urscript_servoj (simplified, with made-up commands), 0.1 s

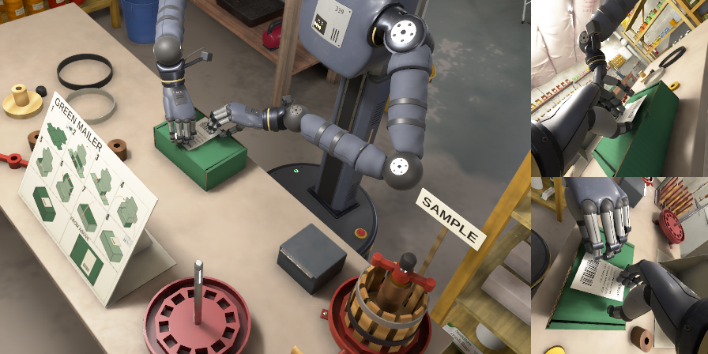R joints 77 31 -86 87 90 -63 -27, 545 -65 95, -1 -19 -98, 17 97 -19, 51, tips 15 14 125, 21 79 125, 4 80 125, -12 81 122, -27 82 109. L joints 46 43 -84 124 155 38 -109, 470 -7 103, 55 -37 -75, -49 59 -65, 23, tips 21 -24 126, 21 -62 125, 4 -63 125, -12 -63 121, -28 -65 110. Torso joints 688. Base. Camera 1146 917 1140, -47 -50 -73, -79 61 10
right: servoj([1.3464, 0.5416, -1.4925, 1.5224, 1.5631, -1.0992, -0.4761])
right: rq_move(120)
right: set_thumb([0.015, 0.014, 0.125])
right: set_index([0.021, 0.079, 0.125])
right: set_middle([0.004, 0.080, 0.125])
right: set_ring([-0.012, 0.081, 0.122])
right: set_little([-0.027, 0.082, 0.109])
left: servoj([0.7958, 0.7591, -1.4633, 2.1575, 2.7119, 0.6710, -1.8977])
left: rq_move(193)
left: set_thumb([0.021, -0.024, 0.126])
left: set_index([0.021, -0.062, 0.125])
left: set_middle([0.004, -0.063, 0.125])
left: set_ring([-0.012, -0.063, 0.121])
left: set_little([-0.028, -0.065, 0.110])
set_torso([0.688])
set_base([0.000, 0.000, 0.0000])

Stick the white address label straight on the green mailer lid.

right: servoj([1.3425, 0.5359, -1.5015, 1.5089, 1.5560, -1.1027, -0.4776])
right: rq_move(116)
right: set_index([0.020, 0.082, 0.125])
right: set_middle([0.004, 0.081, 0.126])
right: set_ring([-0.012, 0.080, 0.122])
right: set_little([-0.028, 0.082, 0.109])
left: servoj([0.7966, 0.7355, -1.4664, 2.1427, 2.7101, 0.6785, -1.9003])
left: rq_move(189)
left: set_thumb([0.021, -0.023, 0.126])
left: set_little([-0.028, -0.066, 0.110])
set_base([0.000, 0.000, 0.0002])
